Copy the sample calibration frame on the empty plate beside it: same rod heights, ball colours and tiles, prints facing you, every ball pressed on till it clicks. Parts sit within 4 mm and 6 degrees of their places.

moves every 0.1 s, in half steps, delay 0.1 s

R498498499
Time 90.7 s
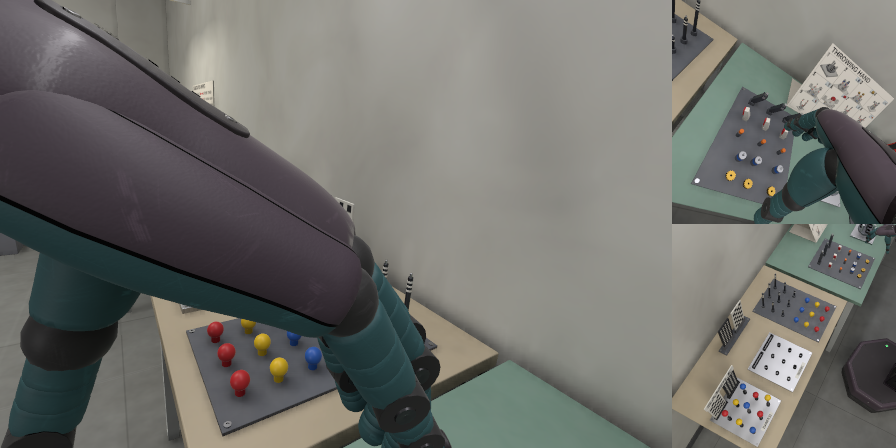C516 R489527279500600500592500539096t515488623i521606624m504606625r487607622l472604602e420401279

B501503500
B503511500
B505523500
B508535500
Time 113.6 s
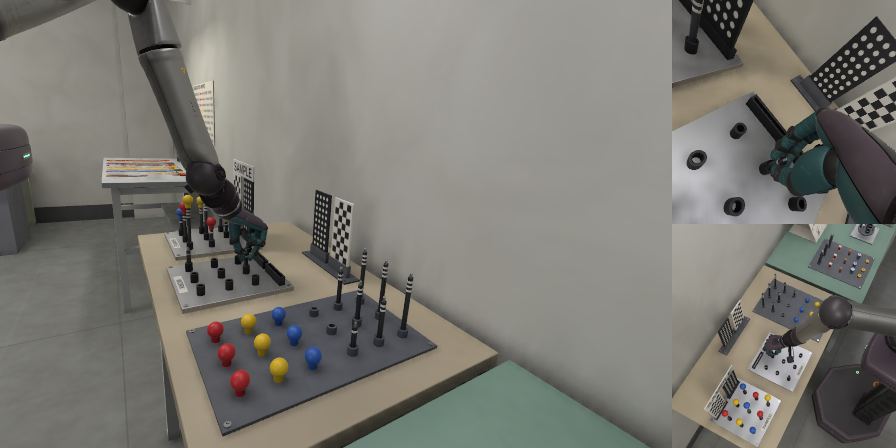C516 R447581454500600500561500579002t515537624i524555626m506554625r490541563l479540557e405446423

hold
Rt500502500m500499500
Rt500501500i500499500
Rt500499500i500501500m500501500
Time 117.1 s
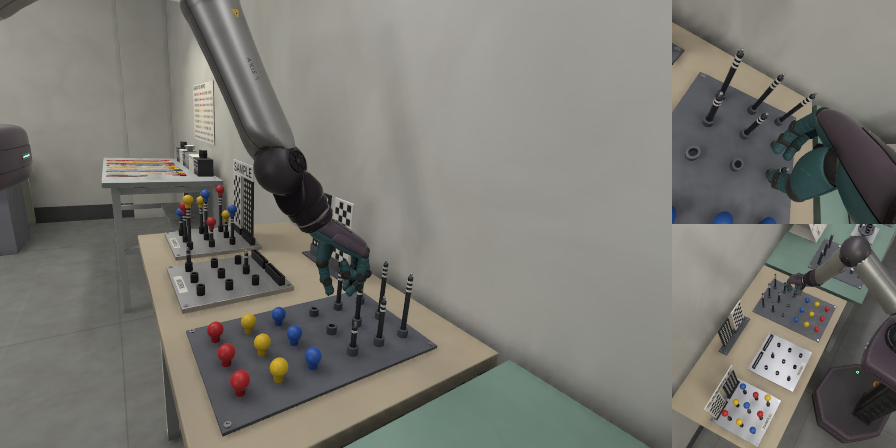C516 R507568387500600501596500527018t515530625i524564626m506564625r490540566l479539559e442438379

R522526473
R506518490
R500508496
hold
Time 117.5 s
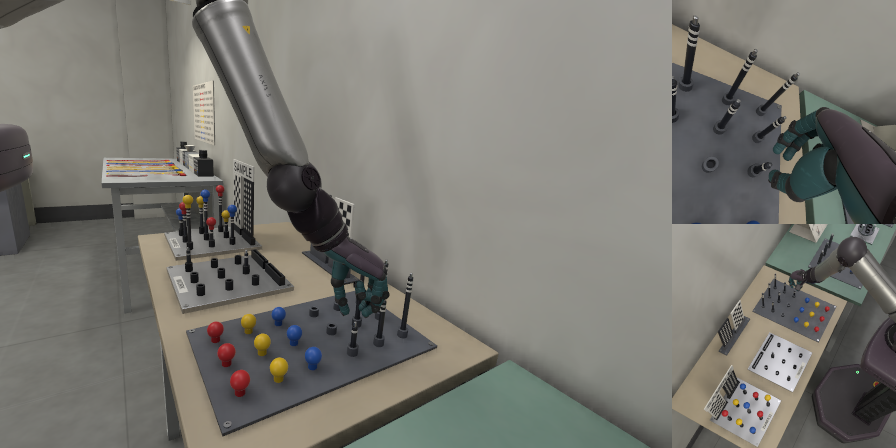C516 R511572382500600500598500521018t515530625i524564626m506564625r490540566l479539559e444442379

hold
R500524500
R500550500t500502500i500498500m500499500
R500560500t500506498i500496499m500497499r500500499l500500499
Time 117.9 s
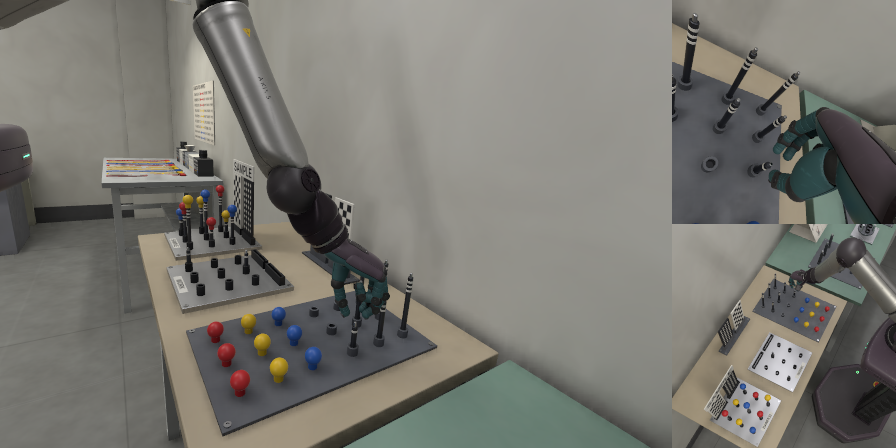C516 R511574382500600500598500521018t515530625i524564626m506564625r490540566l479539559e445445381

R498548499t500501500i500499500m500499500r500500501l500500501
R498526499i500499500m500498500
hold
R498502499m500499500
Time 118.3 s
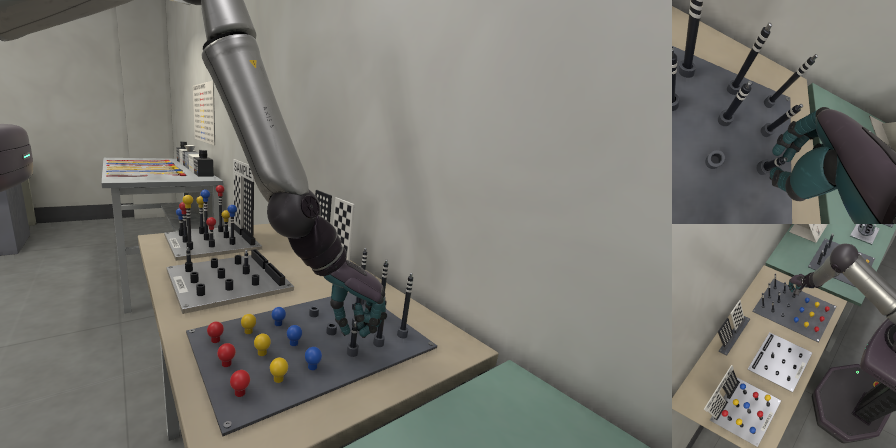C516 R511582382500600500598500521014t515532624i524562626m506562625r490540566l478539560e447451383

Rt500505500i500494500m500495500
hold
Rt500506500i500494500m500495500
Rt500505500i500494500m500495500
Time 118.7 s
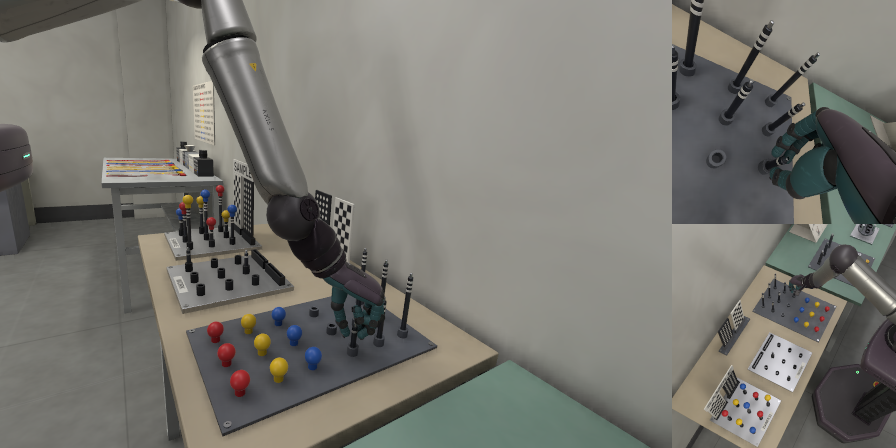C516 R511582382500600500598500521006t515536625i524557626m506557625r490540567l478539560e447451383

Rt500505500i500494500m500495500
Rt500502499i500498499m500499499
Rt501507497i499497498m500498498r500500498l500500498
R498500499t501508497i498497498r500500497l501500497
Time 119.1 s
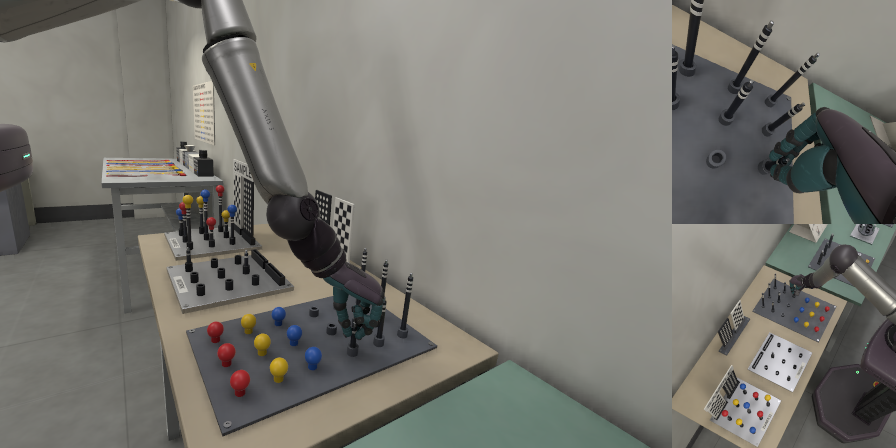C516 R511582382500600500598500521002t515537625i524553626m506555626r490540566l478539560e447451383

Rt501509498i499498499m500496499
Rt501507498i500500499r500500497l501501497
Rr500500497
Rt502507498
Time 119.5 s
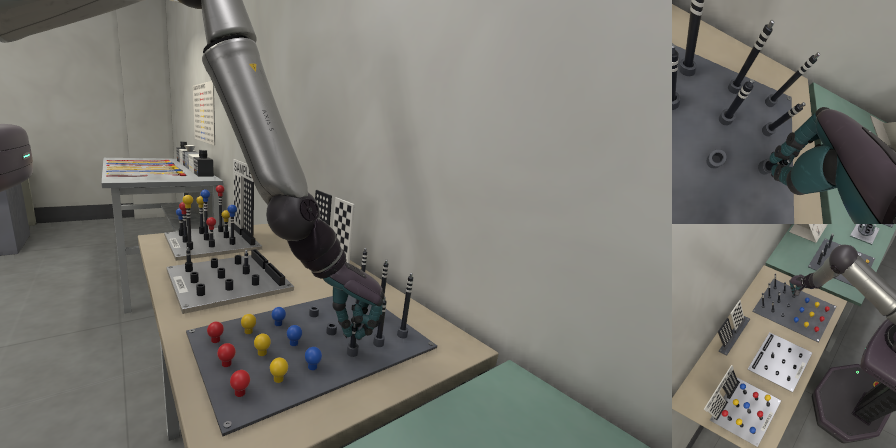C516 R511582382500600500598500521000t514538625i523551626m506555626r490540563l479539556e447451383

Rr500501498l500501499
hold
R498496499
R498478499
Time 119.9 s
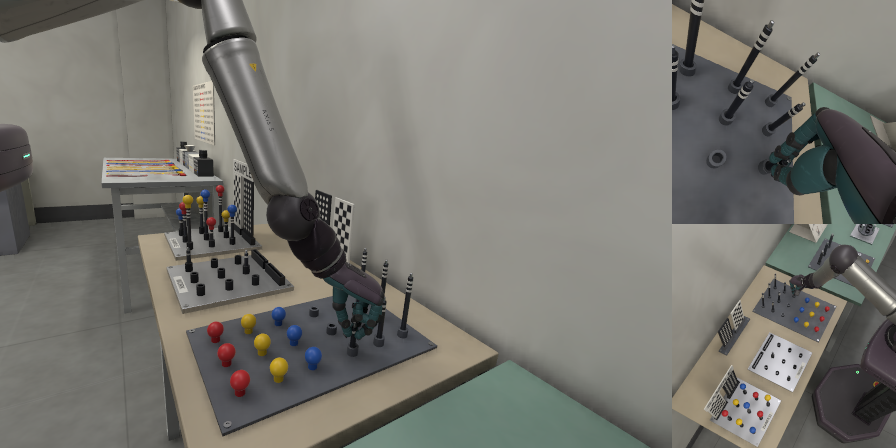C516 R511582382500600500598500521000t514537625i524551626m506554626r491541561l479541555e447451383

R494458501e487464494
R477438514t502506499e471446508
R453432529500498500500i500501500m500497499r499500501l500499501e454436528
R426440550500492500500e443438545
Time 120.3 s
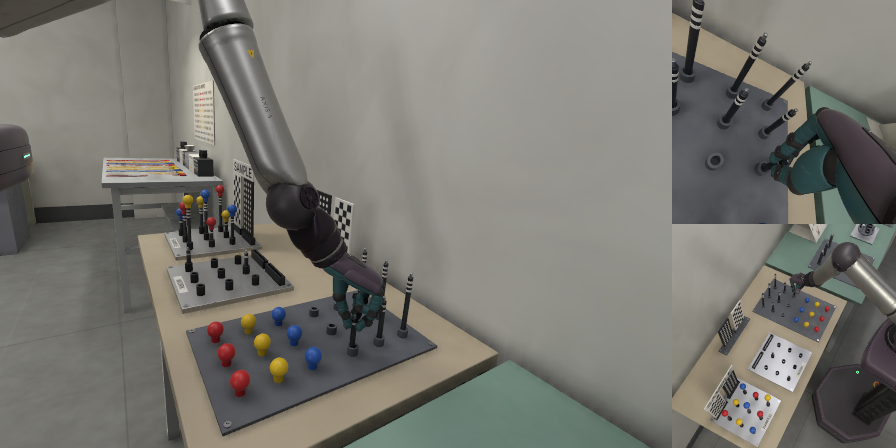C516 R510575384500600500598500521000t515537625i523550626m506555626r491541561l479541555e443443384

R407452564500484500500e439446551
R395464573502478501500t501505498r500500501e437454555
R391472575502474501500i500502500
R389478574500474500500l500500501
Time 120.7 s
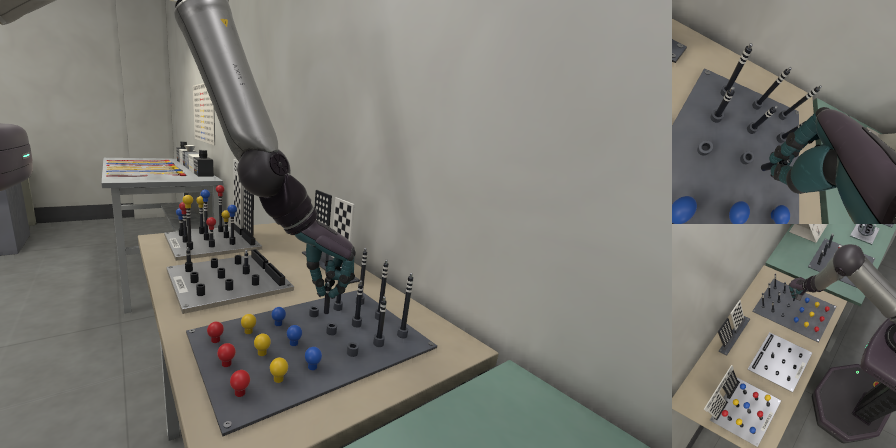C516 R494567395500600500595500530000t515537625i523550626m506555626r490541562l479540556e432435394

R389482574499474502500r500500501
R389484574500476500500
R388486576502476501500
R388490576500474500500
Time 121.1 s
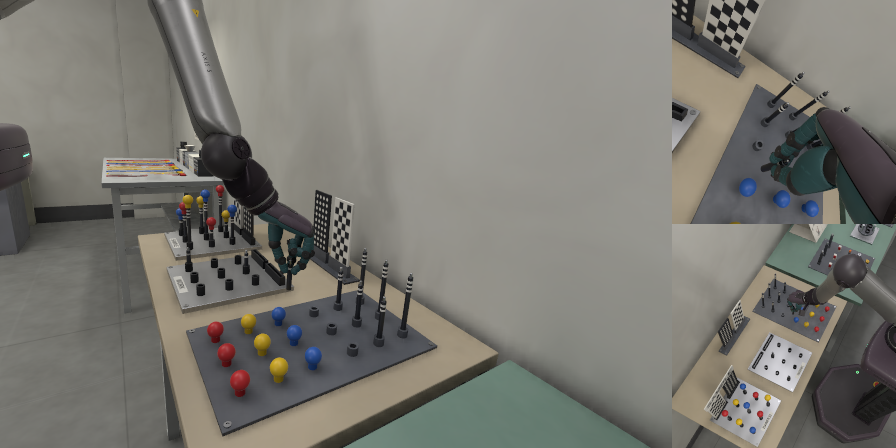C516 R475564408501600500590500544000t515537625i523550626m506555626r490540563l478540557e419430403

R388492576500474500500
R388496576499474502500e419490546
R390502572502474501500
R402510565502474501500
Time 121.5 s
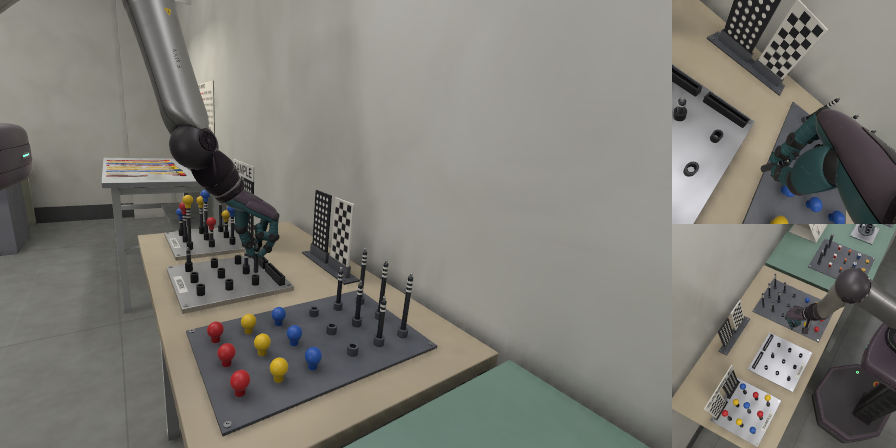C516 R456563422500600500582500557000t515537625i523550626m506555626r490540563l478540557e406428411

R420516551500476500500
R448522533
R470522517
R487516506502498501500
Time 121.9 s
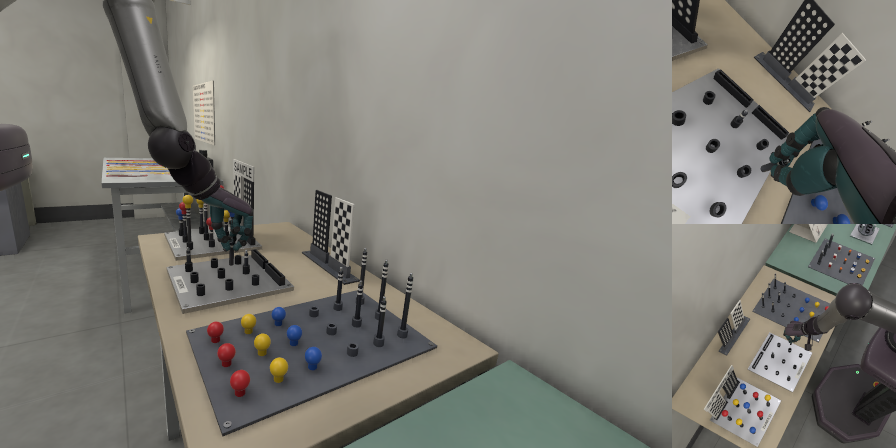C516 R444566430500600500574500567000t515537625i523550626m506555626r490540563l478540557e399431416

hold
hold
hold
R504520498
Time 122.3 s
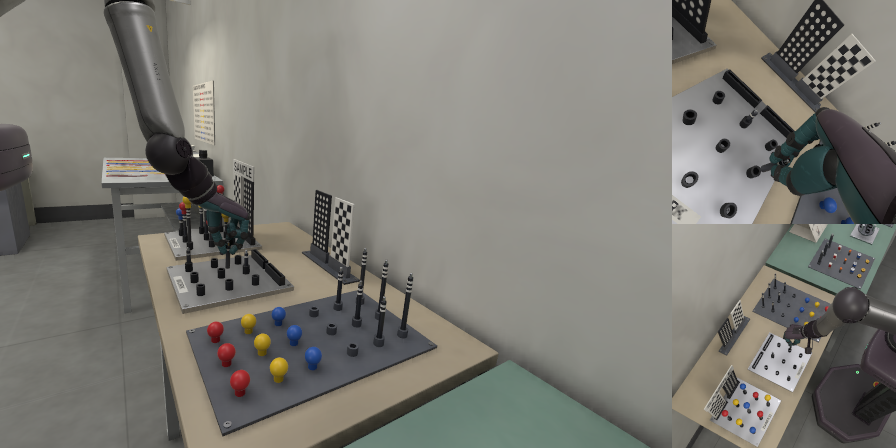C516 R443567431500600500574500567000t515537625i523550626m506555626r490540563l478540557e400432417

R506540499
R506550499
R501544498
R498536499
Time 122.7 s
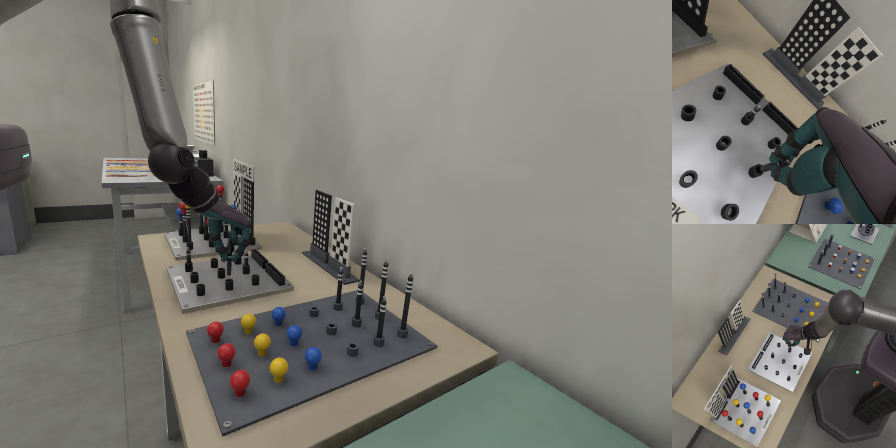C516 R444574431500600500574500567000t515537625i523550626m506555626r490540563l478540557e403439420

R497534498
R498528499
R498522499
R498514496
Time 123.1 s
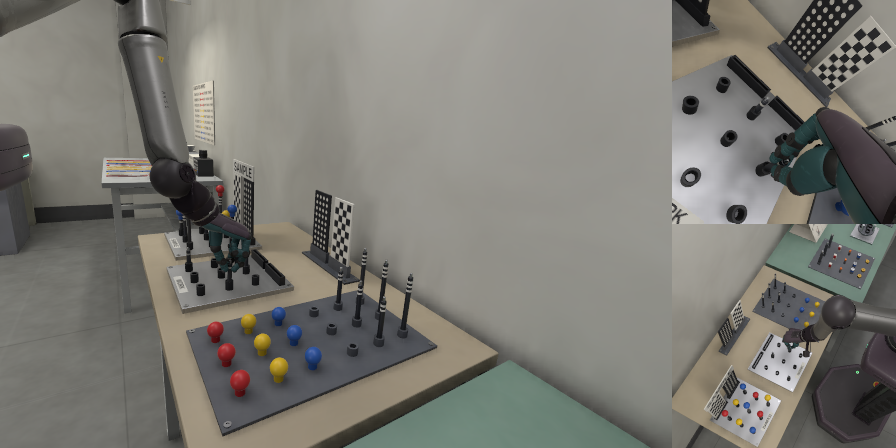C516 R443579431500600500574500567000t515537625i523550626m506554626r490540563l478540557e404444423

hold
hold
R499500497
hold
Rt501504499i501503501m500498499
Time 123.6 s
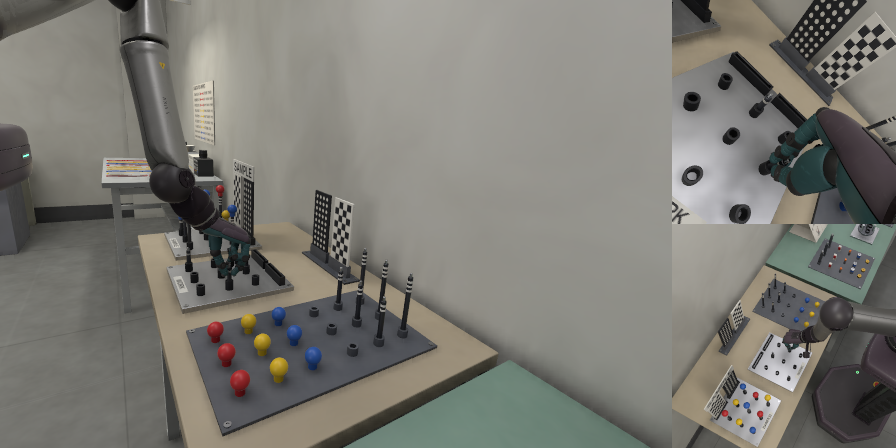C516 R443581431500600500574500567000t515537625i523550626m506554626r490540563l478540557e404445423

Rt500501500i500501500m500499500
Rt500499500m500501500
Rt500497500i500503501m500503500
Rt500495500i500506501m500506500
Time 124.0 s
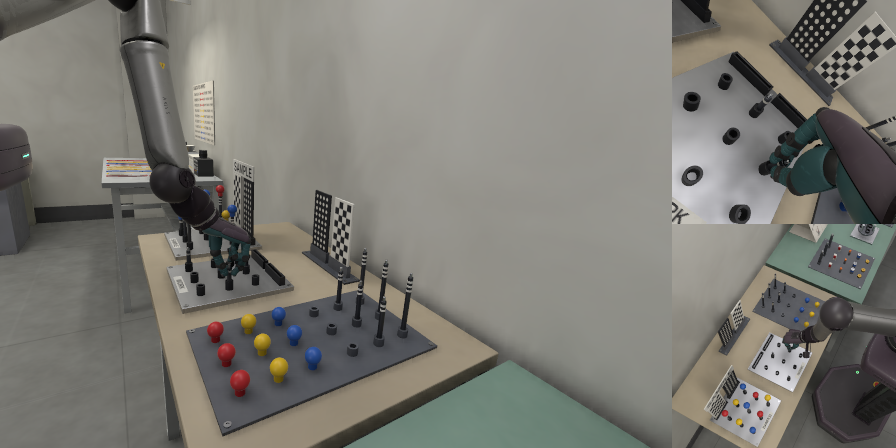C516 R443581432500600500574500567003t514535625i523550626m506556626r490540563l478540557e404445423

Rt501491499i500515500m500510499r500500501l500500501
R499498497t501494499i500512497m500508499r500500502l500500502
Rt500498500i500512498m500504500
Ri501505499r500500502
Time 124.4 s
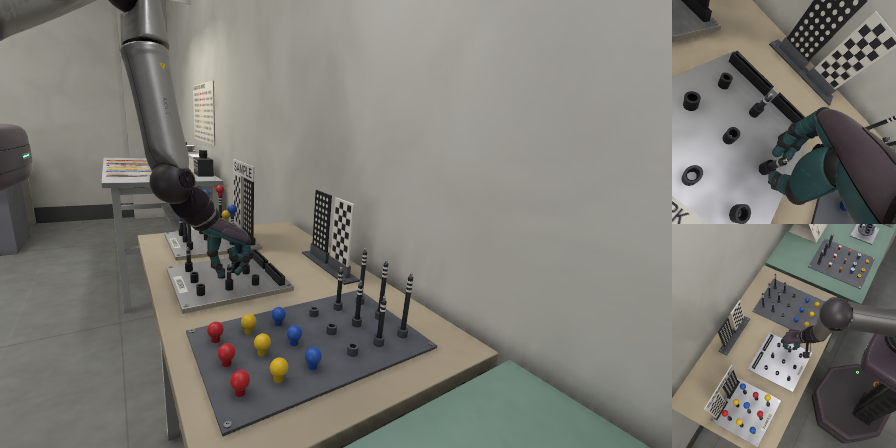C516 R443581431500600500574500567020t515528624i523563624m506565625r490540564l478540558e404445423

Rt500502500i501501501m500499500
Ri500498501
Rl501499501
R499494497i500499500
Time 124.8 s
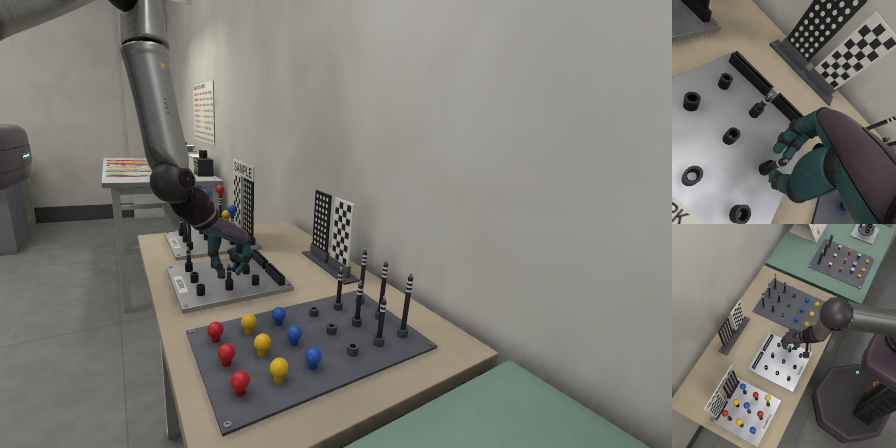C516 R443581431500600500574500567018t515530624i523564626m506564625r490540566l478540559e404445423

R499478497e489482495
R502460494t500493500i500506500m500506500
R516442482t500490500i500509500m500509500
R534438465500502500500
